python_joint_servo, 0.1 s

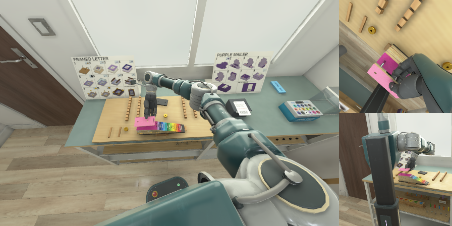R joints 67 16 -82 48 111 -101 44, 482 -7 920, -94 31 -15, 19 12 -97, 0, tips 16 40 124, 21 56 125, 4 53 125, -12 50 121, -28 53 109. Torso joints 757. Base. Head -18 56. Camera 122 -25 1466, 53 -17 -83, -31 -95 0
arm.servo_j([1.171, 0.287, -1.432, 0.846, 1.934, -1.761, 0.774])
arm.gripper.move(0.000)
arm.move_thumb(0.016, 0.040, 0.124)
arm.move_index(0.021, 0.056, 0.125)
arm.move_middle(0.004, 0.053, 0.125)
arm.move_ring(-0.012, 0.050, 0.121)
arm.move_little(-0.028, 0.053, 0.109)
torso.move(0.757)
base.move(0.000, 0.000, 0.000)
head.move(-0.319, 0.977)

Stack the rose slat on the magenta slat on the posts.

arm.servo_j([1.169, 0.301, -1.431, 0.875, 1.921, -1.736, 0.776])
arm.move_thumb(0.017, 0.054, 0.119)
arm.move_index(0.021, 0.049, 0.122)
arm.move_middle(0.004, 0.051, 0.124)
arm.move_ring(-0.012, 0.047, 0.120)
arm.move_little(-0.028, 0.052, 0.109)
